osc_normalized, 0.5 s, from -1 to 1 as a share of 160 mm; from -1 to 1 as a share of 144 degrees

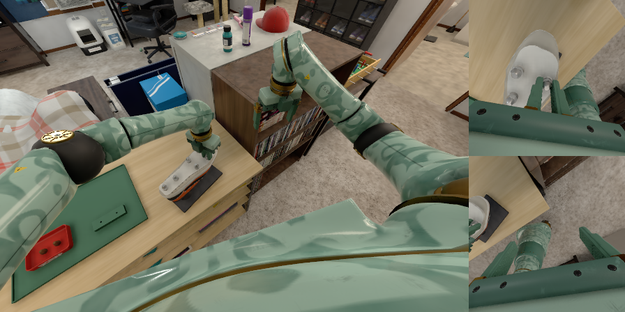R 441 -269 314, 0 0 -100, 0 -100 0, 110. L 474 -33 170, -1 0 -100, -73 -69 0, 15. Base. Camera 91 -22 712, 53 -17 -83, -31 -95 0

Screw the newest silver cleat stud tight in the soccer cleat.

[0.000, 0.000, 0.000, 0.000, 0.000, 0.000, -1.00, -0.001, -0.004, -0.001, -0.002, 0.002, -0.415, 1.00, 0.000, 0.000, 0.000]
